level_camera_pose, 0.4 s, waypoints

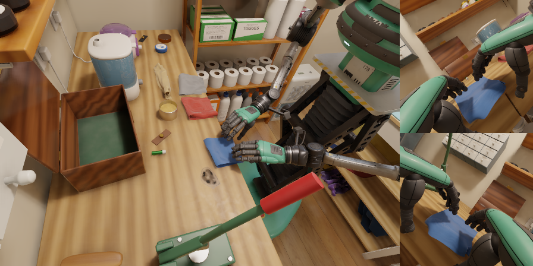R 192 599 472, -43 80 -42, -64 -60 -48, 83, tips 15 -3 124, 21 95 125, 4 96 125, -13 96 122, -27 96 106. L 218 599 391, -58 80 12, 80 60 -7, 83, tips 15 2 124, 21 -96 125, 4 -96 125, -13 -96 122, -28 -96 107. Base. Camera 614, 7 78 63, 100 -10 0
R548650368457580458436440452083t500500500i500500500m500500500r500500500l500500500 L555650348442580512580560493083t500500500i500500500m500500500r500500500l500500500 B500500500

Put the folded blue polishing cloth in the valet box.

R539653362448571451444429457083r500501500 L544653347430570515570571494084l500498500
